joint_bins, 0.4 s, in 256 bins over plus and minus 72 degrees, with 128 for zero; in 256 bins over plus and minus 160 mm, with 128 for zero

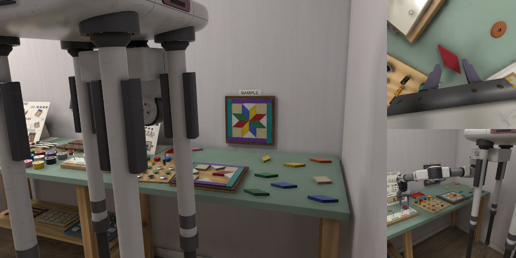R joints -83 92 106 79 84 75 36, 662 415 38, -1 -1 -100, 52 86 -1, 49. Torso joints 667. Base. Camera -609 -487 479, 90 37 -21, 37 -93 -4

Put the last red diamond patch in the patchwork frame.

128 126 130 128 130 126 128 115 128 128 128 128
